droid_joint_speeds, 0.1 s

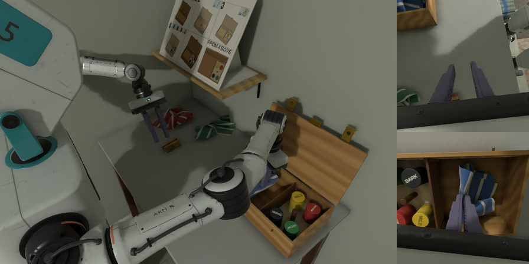R joints 96 13 -108 43 -73 82 -143, 629 -167 98, 0 1 -100, 17 99 1, 5. L joints 112 61 -114 107 123 -64 -54, 439 190 160, 0 -50 -87, -100 -1 0, 35. Torso joints 322. Base. Camera 143 -538 818, 41 65 -64, 82 -58 -5

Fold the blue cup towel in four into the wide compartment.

[0.20, -0.14, 0.01, -0.04, 0.06, 0.23, 0.72, 0.95, 0.00, 0.00, 0.00, 0.00, 0.00, 0.00, -0.01, 0.73, 0.000, 0.000, 0.000, 0.00]
